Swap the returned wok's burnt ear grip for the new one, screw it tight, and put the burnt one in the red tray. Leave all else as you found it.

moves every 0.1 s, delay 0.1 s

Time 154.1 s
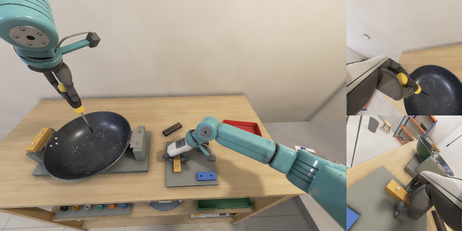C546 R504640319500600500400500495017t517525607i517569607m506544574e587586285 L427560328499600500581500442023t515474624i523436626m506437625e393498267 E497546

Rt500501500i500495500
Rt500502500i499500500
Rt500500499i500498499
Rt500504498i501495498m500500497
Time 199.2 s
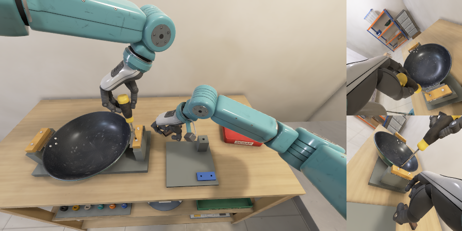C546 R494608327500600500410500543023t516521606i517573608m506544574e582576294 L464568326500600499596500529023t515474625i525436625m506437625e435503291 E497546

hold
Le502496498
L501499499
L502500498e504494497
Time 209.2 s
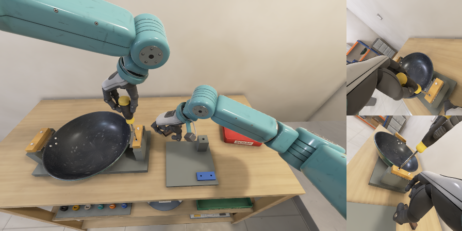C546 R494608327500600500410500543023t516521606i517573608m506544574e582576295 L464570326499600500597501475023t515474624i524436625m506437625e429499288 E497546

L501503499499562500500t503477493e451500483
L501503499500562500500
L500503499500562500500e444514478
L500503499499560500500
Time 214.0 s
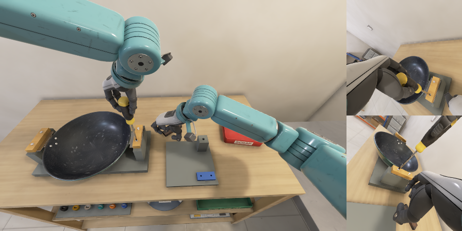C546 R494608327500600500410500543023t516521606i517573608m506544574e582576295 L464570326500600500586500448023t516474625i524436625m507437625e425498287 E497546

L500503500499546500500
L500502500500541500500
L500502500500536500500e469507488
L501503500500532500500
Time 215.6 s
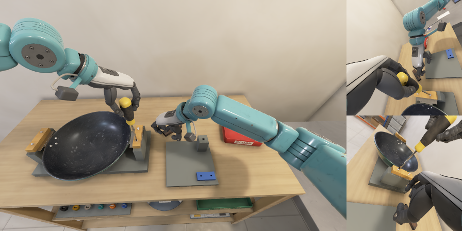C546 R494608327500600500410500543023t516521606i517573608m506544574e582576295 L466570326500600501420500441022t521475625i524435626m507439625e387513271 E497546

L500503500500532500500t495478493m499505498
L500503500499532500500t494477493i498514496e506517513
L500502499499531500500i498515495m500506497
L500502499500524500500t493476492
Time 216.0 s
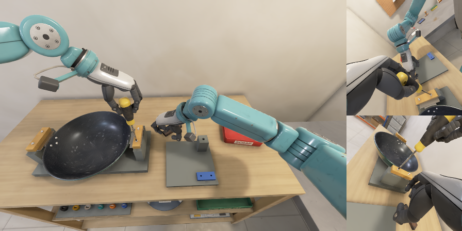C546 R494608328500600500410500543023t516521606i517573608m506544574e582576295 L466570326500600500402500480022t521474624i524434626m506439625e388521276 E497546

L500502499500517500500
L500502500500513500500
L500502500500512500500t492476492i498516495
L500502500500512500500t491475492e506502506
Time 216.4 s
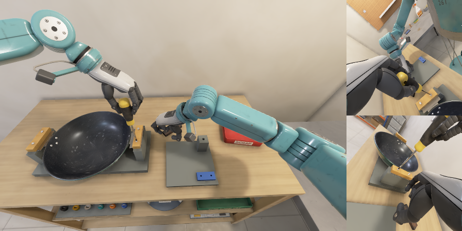C546 R494608328500600500410500543023t516521606i517573608m506544574e582576295 L466570325500600501400500501022t521474624i524434626m506439625e390524279 E497546

L500500500500498500500
Lt490475491
hold
hold
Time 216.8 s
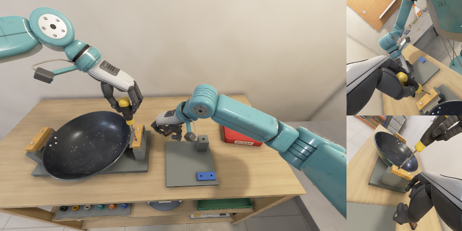C546 R494607327500600500410500543023t516521606i517573608m506544574e582576295 L466570325500600501400500502022t520474624i523434626m507438625e391523279 E497546

hold
L500501500500491500500t491476492
L500501500499480500500
L499501500499478500500
L500501501500482500500t494478493i499515496m499509497
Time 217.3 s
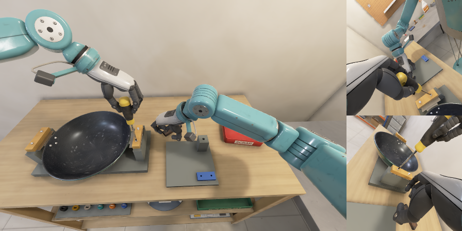C546 R494607327500600500410500543023t516521606i517573608m506544574e582576295 L466570325500600500401500488023t516473624i524435626m507437625e389522277 E497546

L500501501500490500500
Lt498479493i498512496
Lt499480494i498511497
Lt500481495i498510497m500509497
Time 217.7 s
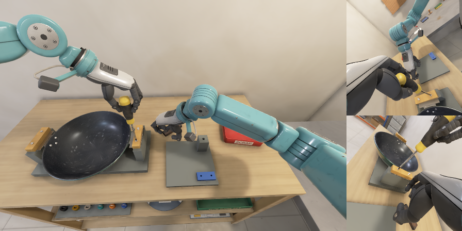C546 R494607327500600500410500543023t516521606i517573608m506544574e582576295 L466570326500600500404500471022t512474624i524437626m506436626e387521275 E497546

hold
L500502500500496500500t500482495m500508497
L499502500500487500500
L499501500500485500500t501482495i498509497
L500501500500491500500
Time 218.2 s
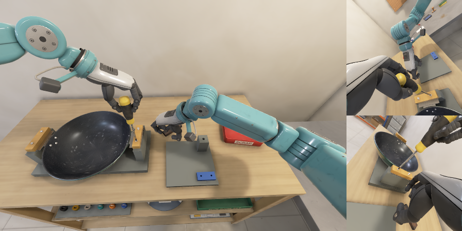C546 R494607327500600500410500543023t516521606i517573608m506544574e582576295 L466570326501600500407500463023t511474624i524437626m506436626e387520274 E497546

Lt504483496
Lt505482496
hold
Lt505481495
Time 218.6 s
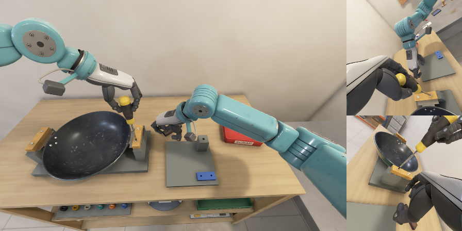C546 R494607327500600500410500543023t516521606i517573608m506544574e582576295 L466570326501600500410501455023t511474624i524437625m506436626e386518273 E497546

L499501500500502501500
L499500500500503501500
L500499500t505480494i498510497
L500498500
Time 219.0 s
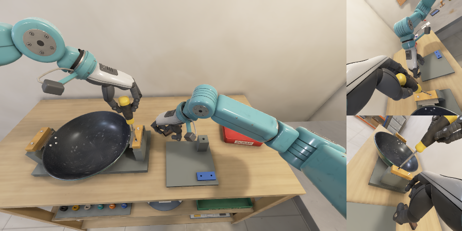C546 R494607327500600500410500543023t516521606i517573608m506544574e582576295 L465570326500600500409500457023t512474624i524437625m506436626e386519273 E497546

L500495500500498500500
L500493501500493500500e500489496
L500493502500478500500e501477491
L500494502500464500500t505480494m499509496e505468489
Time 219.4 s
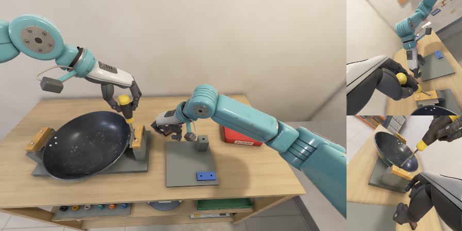C546 R494607327500600500410500543023t516521606i517573608m506544574e582576295 L465569326500600500411500454023t513474624i524436626m506436626e387517273 E497546

L499495503500457500500
L499497506500455500500i498512496e514478501
L499499508500453500500t503478494m500509497e518490512
L499499510500448499500t503477493i498513496
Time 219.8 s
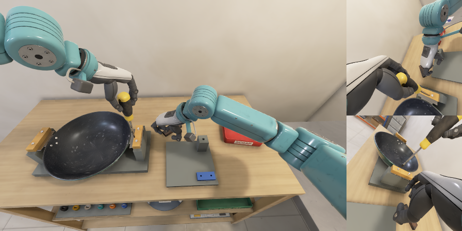C546 R494608327500600500410500543023t516521606i517573608m506544574e582576295 L465567327499600500450499413023t515474624i524436626m506437625e390506271 E497546

L499499512501444499500m500509497
L499499514501442500500t503478493e550481523
L499499514500442501500e555485523
L498500513500441500500e556492522
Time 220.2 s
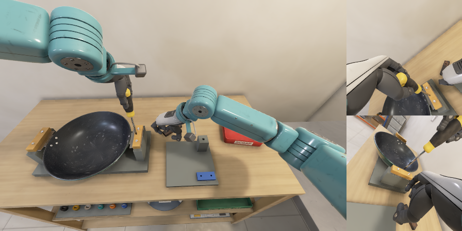C546 R494608328500600500410500543023t516521606i517573608m506544574e582576295 L464567331500600500515500401023t515474624i524436626m506437625e405500279 E497546

L499501512500441500500t503479494e554500521
L499501510500442500500e551508520
L500502508500442501500e548512516
L500502506500442500500e544515514
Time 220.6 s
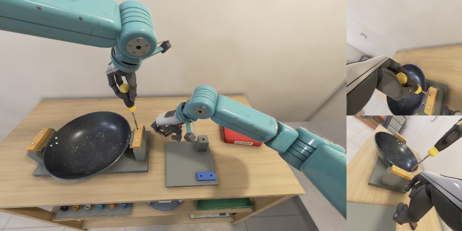C546 R494608328500600500410500543023t516521606i517573608m506544574e582576295 L464567337500600500584500446023t515474624i524436626m506437626e427500288 E497546

L501501504500445500500e537519512
L501500502500464500500t503480494i499512496
Lm500508497
L499500500501498500500
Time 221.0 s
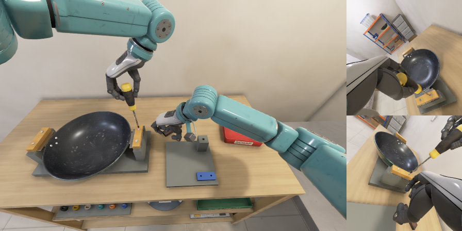C546 R494608328500600500410500543023t516521606i517573608m506544574e582576295 L464568339500600499597500523023t515474624i524436626m506437625e442507293 E497546

L499500500
hold
hold
L499500499
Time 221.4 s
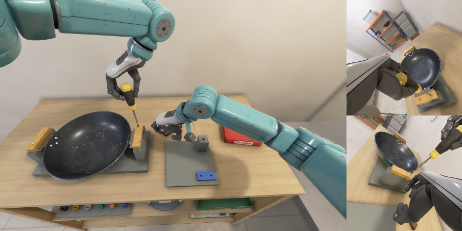C546 R494608327500600500410500543023t516521606i517573608m506544574e582576295 L464568339500600500596500528023t516474624i525436626m506437626e442507293 E497546

L499501498
L499504498
L499507499500505500500
L499506501500525500500
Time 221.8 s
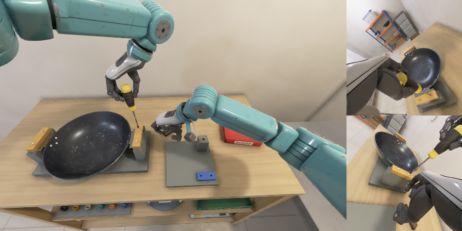C546 R494608327500600500410500543023t516521606i517573608m506544574e582576295 L463569338500600500596500527023t516474624i525436626m506437626e441507293 E497546

L500503502500546500500
L500503502500558500500e467481487
L501503503499561500500t503478493i497512496m499509496
L501502502499562500500i497513496
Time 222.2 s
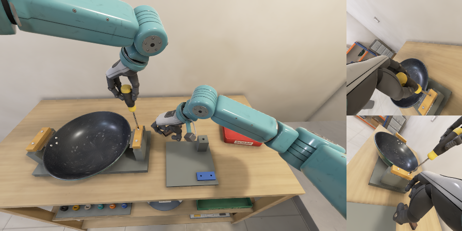C546 R494608328500600500410500543023t516521606i517573608m506544574e582576295 L463569340500600500593500463023t516474624i525436626m506437625e432502290 E497546

L502502501500562500500e449498483
L502502501500562500500t503476493
L502502500500561500500t502475492i498514495m500510496e448512482
L501502500500559500500
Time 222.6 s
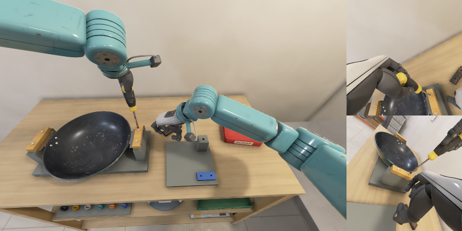C546 R494608327500600500410500543023t516521606i517573608m506544574e582576295 L464569340500600500530500405023t516474624i524436626m506437625e412500283 E497546

L501502499500556500500t502476493i498514496e460520485
L501502500500551500500
L501502500500546499500
L500502500500544499500t502477493i498513496m500509497
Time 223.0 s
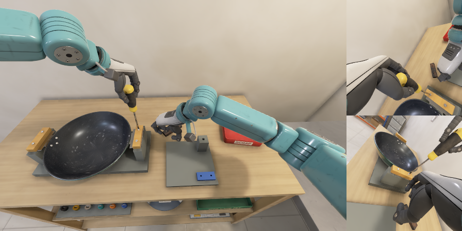C546 R494608328500600500410500543023t516521606i517573608m506544574e582576295 L465570340499600500463500407023t516474624i524436626m506438625e396508277 E497546

L500502500500544500500e489541508
Re500501500 L500502500500546500500t502479494m500508497e497552516
L499502500500548500500t502480494i499512496e508549520
L499503499499553500500
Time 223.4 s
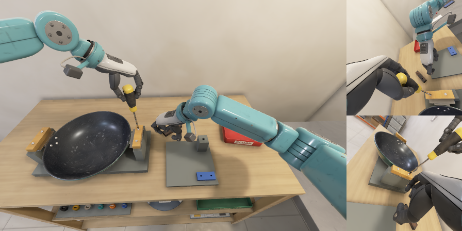C546 R494608327500600500410500543023t516521606i517573608m506544574e582576295 L465569340500600500411500455023t516474624i524436626m506437625e391523280 E497546

L500502499499551500500m499507497
L501498499500531499500t502480495i498511497
L500494500500503500500t502480494
L499494500500473501500t502479494
